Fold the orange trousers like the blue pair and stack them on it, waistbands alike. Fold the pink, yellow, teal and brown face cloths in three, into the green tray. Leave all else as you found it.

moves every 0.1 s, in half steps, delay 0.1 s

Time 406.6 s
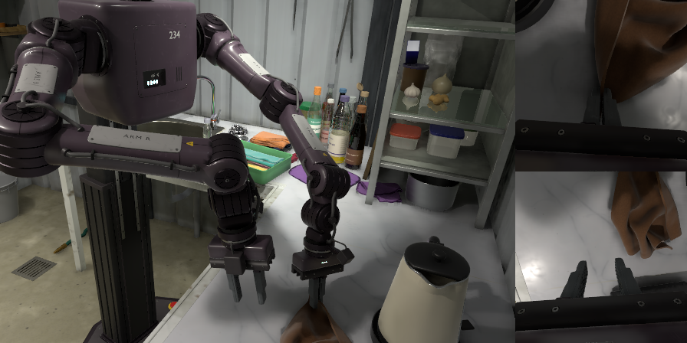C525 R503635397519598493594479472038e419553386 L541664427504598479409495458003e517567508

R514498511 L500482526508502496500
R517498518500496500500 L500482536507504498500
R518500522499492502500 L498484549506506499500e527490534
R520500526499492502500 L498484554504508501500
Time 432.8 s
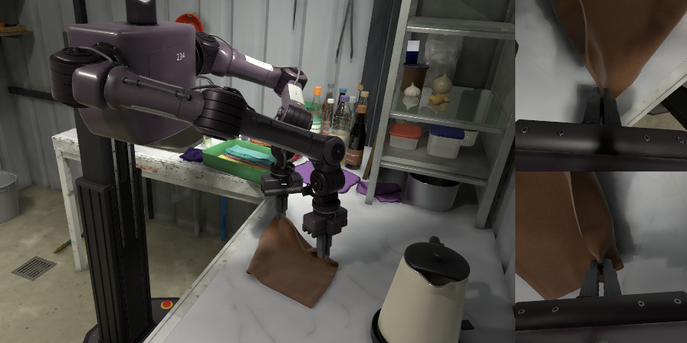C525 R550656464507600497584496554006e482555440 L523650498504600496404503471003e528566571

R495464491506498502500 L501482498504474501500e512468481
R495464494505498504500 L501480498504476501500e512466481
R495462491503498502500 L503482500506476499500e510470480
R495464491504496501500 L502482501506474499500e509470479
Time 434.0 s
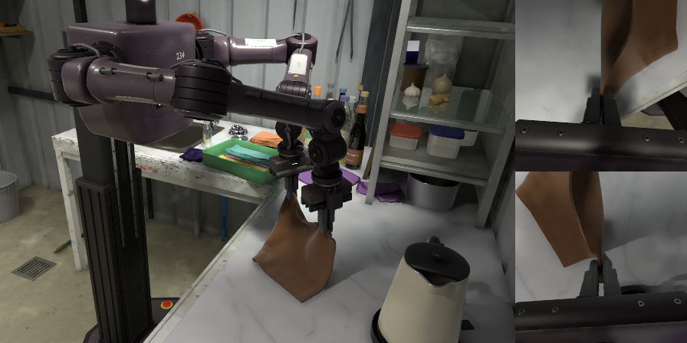C525 R547631455513599505592486536006e474540417 L530631497513599505408513464003e531537561

R489466479501522493500 L523466487503522492500e495452484
R489470479501522493500 L523468487502524491500e491450485
R487468480502522491500 L524468486502524491500e490452487
R487466480502522491500 L524468486502522491500e490458487
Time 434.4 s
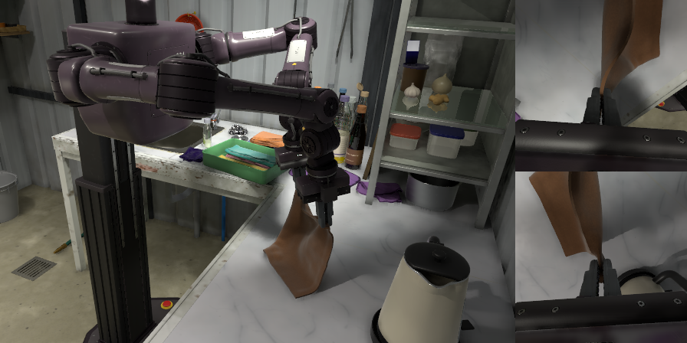C525 R545624450519598503596481519006e469538410 L536624494519598503404519481003e530526559

R486468479502522494500 L523468487501522493500e489462491
R487470480502522494500 L523468487501524493500e491470495
R489470479501522493500 L524468486502524491500
R490470477499524492490 L526470480500522490500
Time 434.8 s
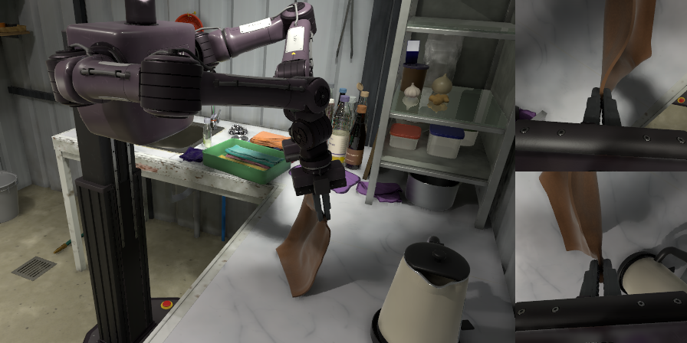C525 R543617445525597501597475502005e464535404 L542617491525597500403525498003e527519558

R488472476499524492500 L528472474497522490500
R487474477499524492500 L526474472497524490500
R488472476497524490500 L525472471500524490500
R488472476497524490500 L525470471500524490500
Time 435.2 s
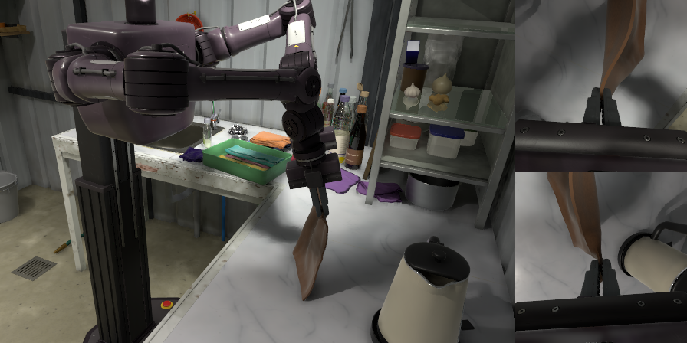C525 R541611440531595495594468485004e460533400 L548611485531595495406532515003e527517557

R487476477499522492500e486484492 L525474471497524490500
R489482479499522492500e488476496 L523482470496522492500
R490484480497522490500e491478498 L520486470496520492500
R489486479496520492500 L522486469497520490500
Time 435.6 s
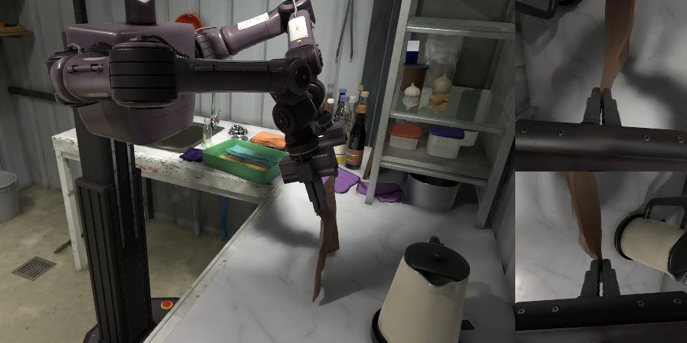C525 R539607435536592487587462469004e457529398 L554607479536593487413538530003e526516556

R491490483498516493500 L517488475497518490500
R493494492498508496500 L505494486
hold
hold
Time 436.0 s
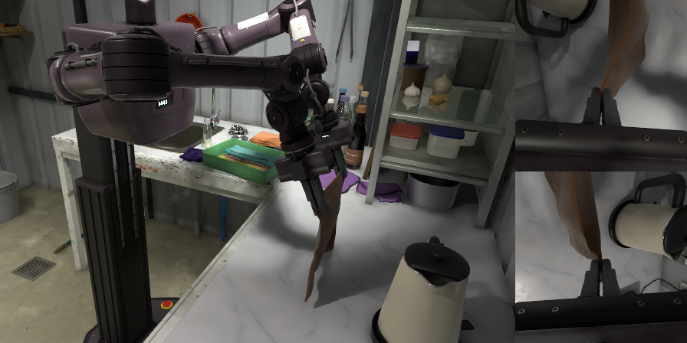C525 R537605432539591482582458462004e456528397 L557605474539590483418543538003e526515556

hold
hold
hold
R500500503 L498498503
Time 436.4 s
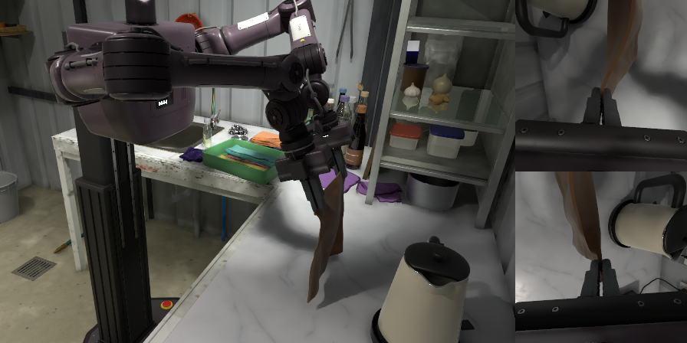C525 R537605432539591482582458462004e456528398 L557605474539590482418543538003e526515556

hold
hold
hold
hold
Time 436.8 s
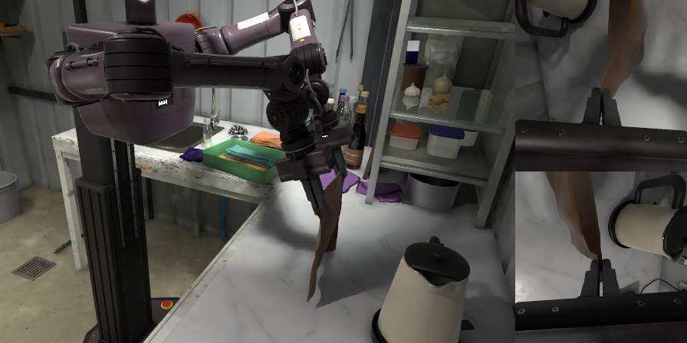C525 R538605432538591482582458462004e456528398 L557605475539590482418543538003e526515556

hold
hold
hold
hold
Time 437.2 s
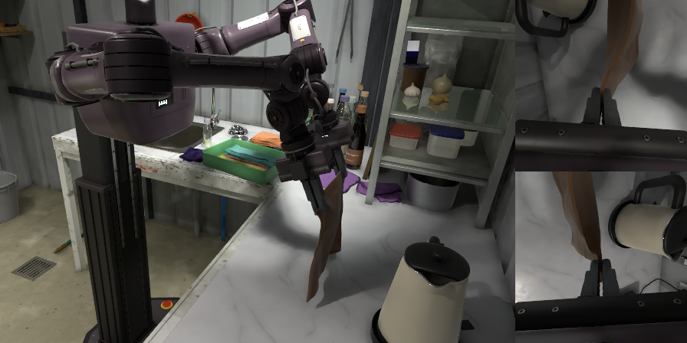C525 R538605432539591482582458462004e456528398 L557605475539590482418543538003e526515556

hold
hold
hold
hold
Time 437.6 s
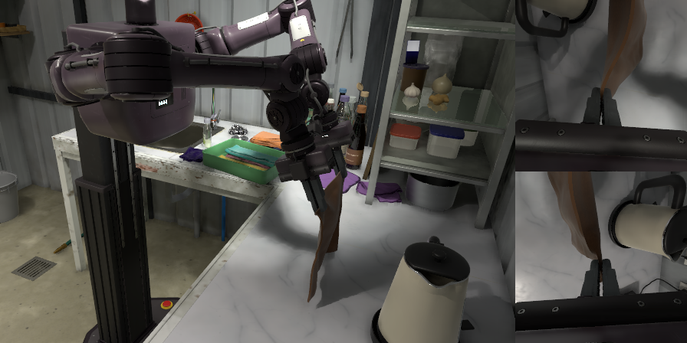C525 R538605432539591482582458462004e456528398 L557605475539590482418543538003e526515556

hold
hold
hold
hold
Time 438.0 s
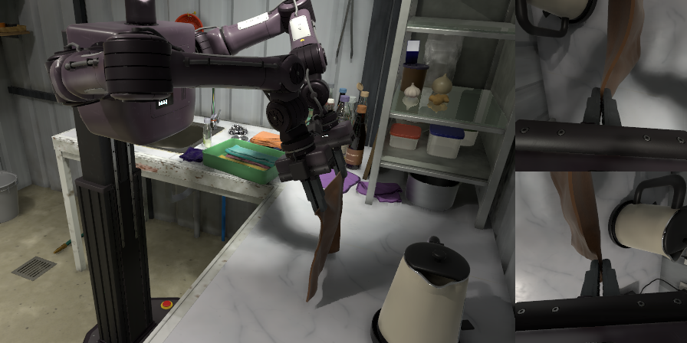C525 R538605432539591482582458462004e456528398 L557605475539590482418543538003e526515556

hold
hold
hold
hold
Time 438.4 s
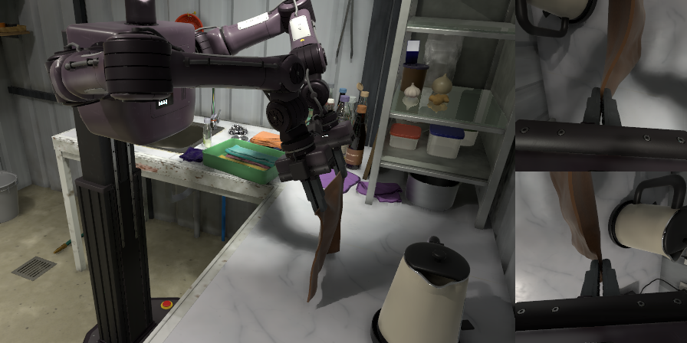C525 R538605432539591482582458462004e456528398 L557605475539590482418543538003e526515556

hold
hold
hold
hold
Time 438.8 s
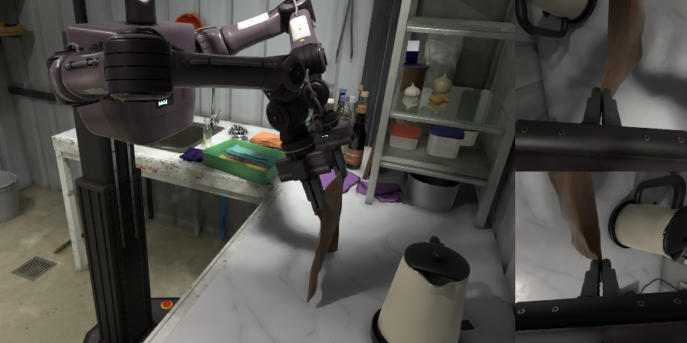C525 R538605432539591482582458462004e456528398 L557605475539590482418543538003e526515556

hold
hold
hold
R485522506 L484522508
